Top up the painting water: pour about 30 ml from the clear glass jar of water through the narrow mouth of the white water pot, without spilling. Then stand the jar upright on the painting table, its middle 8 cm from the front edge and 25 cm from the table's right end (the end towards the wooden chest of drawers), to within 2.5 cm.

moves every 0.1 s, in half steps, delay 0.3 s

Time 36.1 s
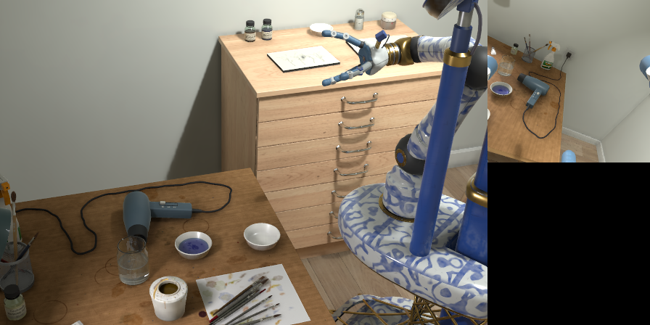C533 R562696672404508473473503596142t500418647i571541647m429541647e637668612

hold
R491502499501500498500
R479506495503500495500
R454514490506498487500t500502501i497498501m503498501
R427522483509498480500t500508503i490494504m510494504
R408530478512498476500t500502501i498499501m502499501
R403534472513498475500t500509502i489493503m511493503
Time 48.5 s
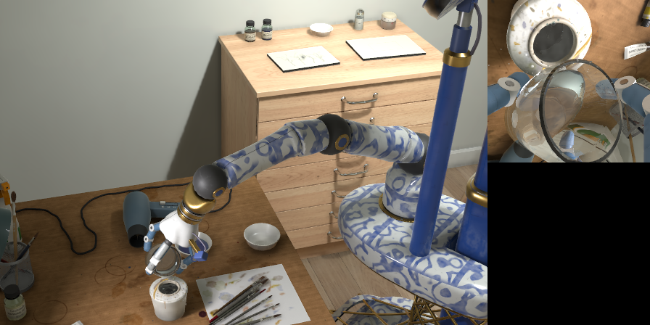C533 R458767556454589492412454489076t500450646i533520645m459525646e555705604

hold
hold
R510496517495500497500
R521494536491498496500
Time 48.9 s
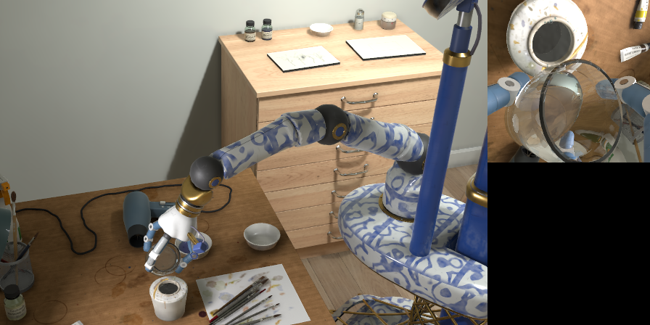C533 R458768556456589486411455492076t500450646i533520645m459525646e554704607

R537490567483498493500
R552490587477498491500
R560490600474498489500
R562490601474496489500
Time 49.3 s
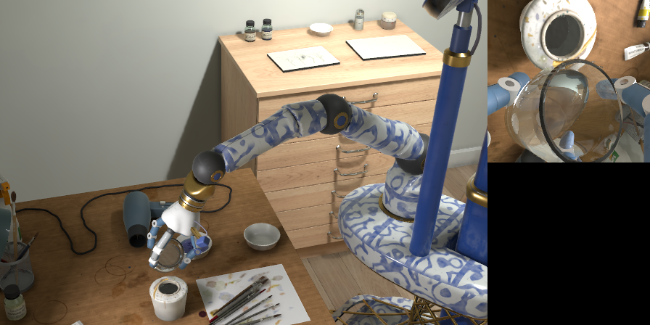C533 R462767563459589480410457494076t500450646i533520645m459525646e557695615

R562494601474496489500
R562496601474496489500
R560498603473496486500
R560500603473496486500e532492619
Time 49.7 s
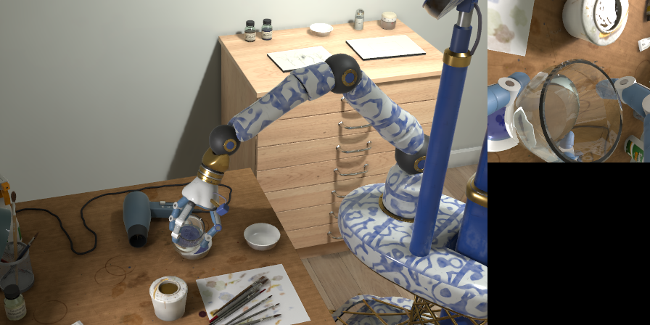C533 R474765583464586463408462500076t500450646i533520645m459525646e565680639

R562502601472496488500e536502617
R562502601471496490500e539508609
R561502598472496488500
R559504597472496488500
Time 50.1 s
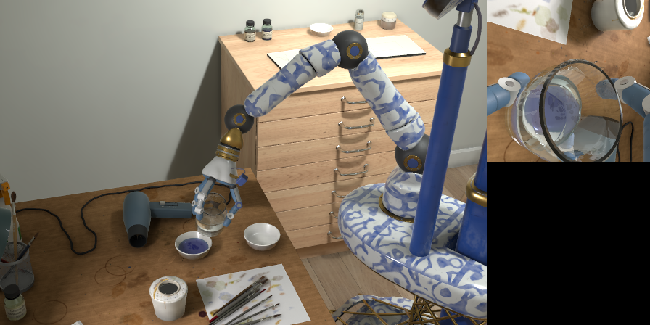C533 R487765603472579446405469505076t500450646i533520645m459525646e572677662

R559512597474496489500
R556524592475496490500
R542548570478496492500
R525568544486496495500
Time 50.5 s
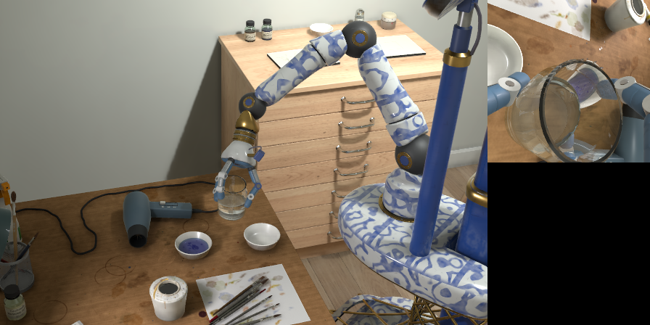C533 R499766623478569431403477508075t500450646i533520645m459525646e581680682

R512570521
R507556507
R502534501
R500518500
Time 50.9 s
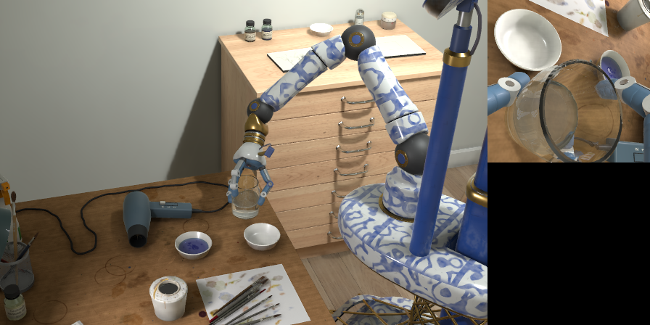C533 R505778633482562424402481508075t500450646i533520645m459525646e580690694

R500512500501500498500
hold
hold
hold
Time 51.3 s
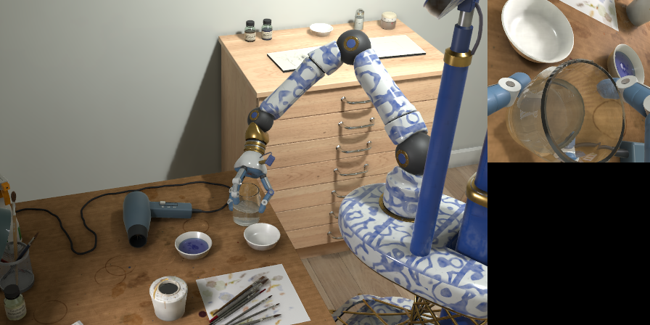C533 R506782633482562423402482508076t500451646i535521645m461527646e579693696

hold
hold
hold
hold
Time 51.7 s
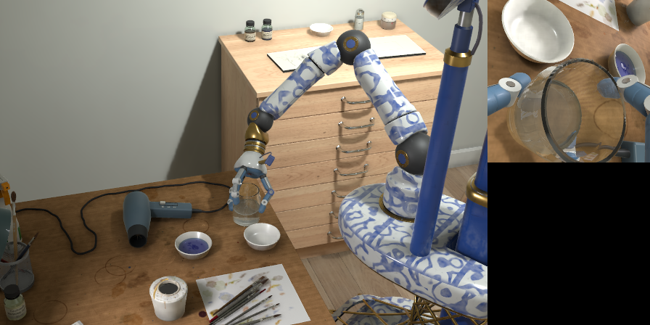C533 R506782633482562423402483509076t500451646i535521645m461527646e579693696

hold
hold
hold
R498510499502500501500t500526495i473484491m528480492
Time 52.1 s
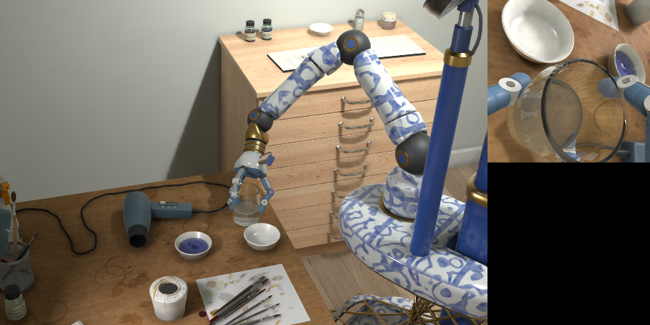C533 R506782633482562423402483509076t500451646i535521645m461527646e579693696

Rt500509499i490494498m510493499
Rt500499500i500500501m499500500
R498510499t500499500i500501500m499500500
Rt500498500i500501500m498500500
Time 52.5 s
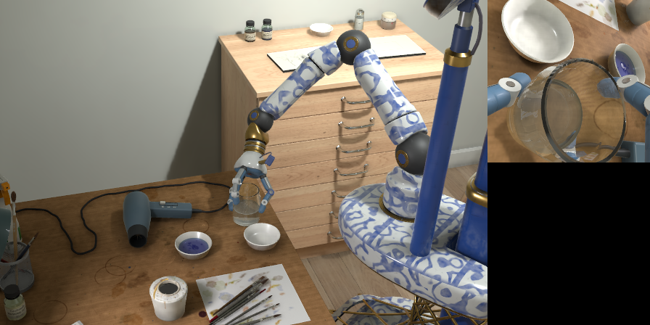C533 R506782633482561423402483509077t500450646i536521645m461528646e579693696

Rt500498500i500501500m497500500
Rt500495500i504503500m494501500
Rt500490501i513508501m488503501
Rt500492501i513508501m490501501
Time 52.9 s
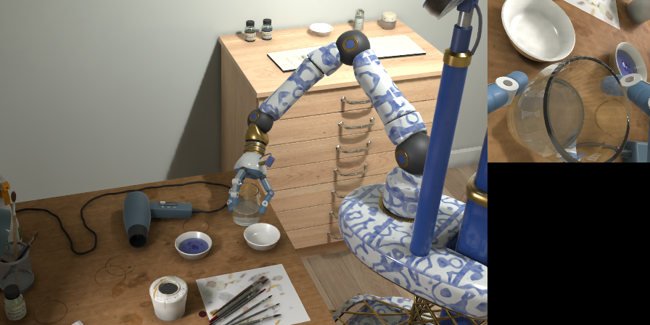C533 R506783633482562423402482509082t500447646i539523645m460529646e579693696

Rt500497501i509505501m494500501
Rt500502500i502501500m499499500
hold
R499498502t500499500i501500500m499500500
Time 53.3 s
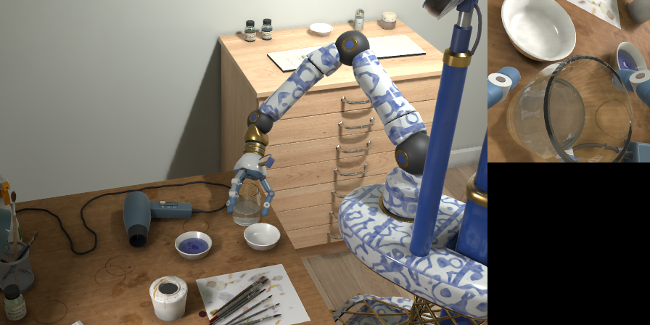C533 R506783633482562424402482509103t500439647i551530647m449530647e578693696

R501492506
R503482509i502501500m498501500
R505464518500498500500t500494500i506503500m494503500
R505446528t500498500i503501500m497501500
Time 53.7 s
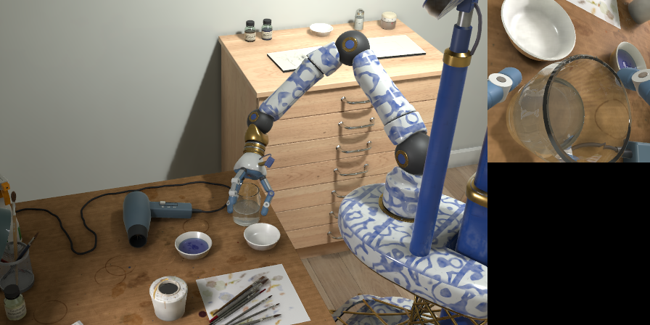C533 R506783633482562424402482509103t500440647i551530647m449530647e579693696

R504434537500494500500t500493500i506504500m494503500
R503428541500492500500t500499500i501501500m499501500
R501424544498490499500t500495500i505503500m495503500
R503422546498488499500t500499500i501501500m499501500
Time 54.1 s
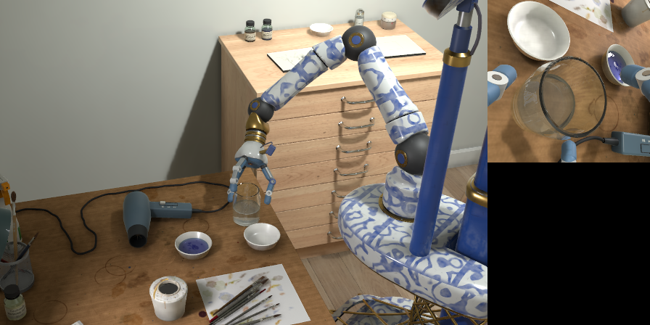C533 R507773639483562424402482507112t500436647i555532647m445532647e584688694

R502424543500488500500t500496500i504502500m496502500
R503432538500488500500t500498500i501501500m498501500
R501448530t500497500i503501500m497502500
R501468520497494501500
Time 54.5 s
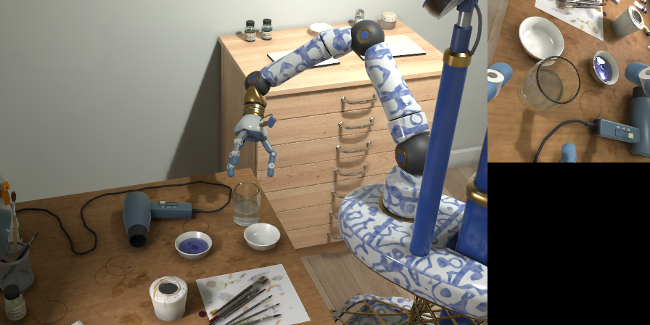C533 R507757648489562423402482499120t500432647i559534647m441534647e588683691

R502484508
hold
hold
hold
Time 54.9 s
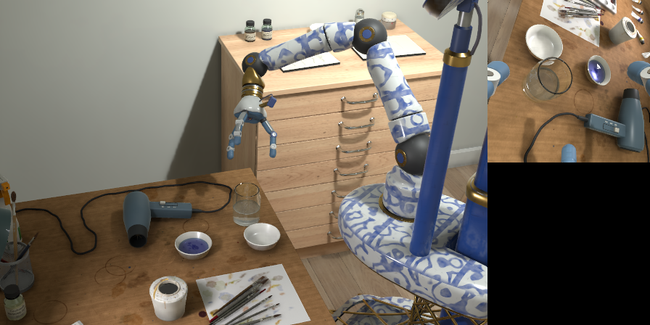C533 R508749653493562422402482495126t500429647i561535647m439536647e588683691

hold
hold
hold
hold
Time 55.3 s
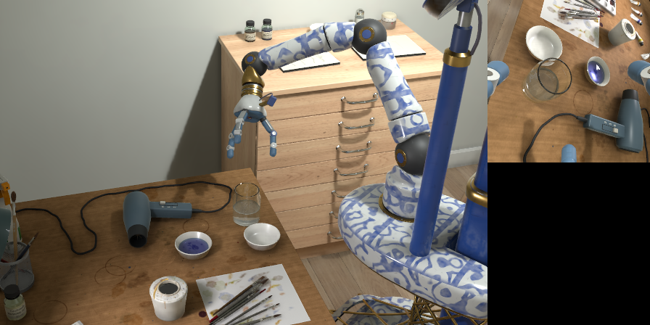C533 R508749653493562422402482495126t500429647i561535647m439536647e588683691

hold
hold
hold
R500500500
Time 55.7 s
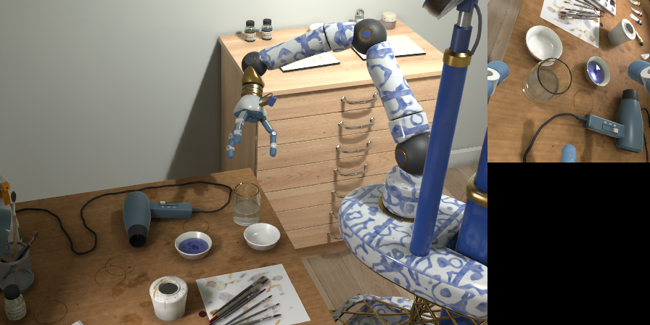C533 R508749653493562422402482495126t500429647i561535647m439536647e588683691

hold
hold
hold
hold
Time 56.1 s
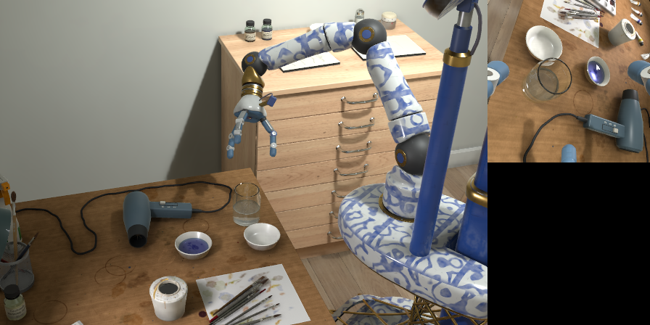C533 R508749653493562422402482495126t500429647i561535647m439536647e588683691

hold
hold
hold
hold
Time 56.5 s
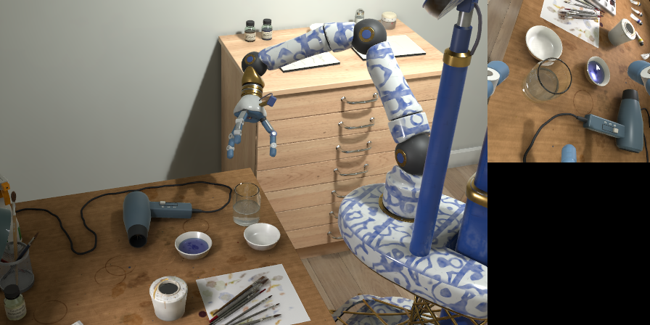C533 R508749653493562422402482495126t500429647i561535647m439536647e588683691

done
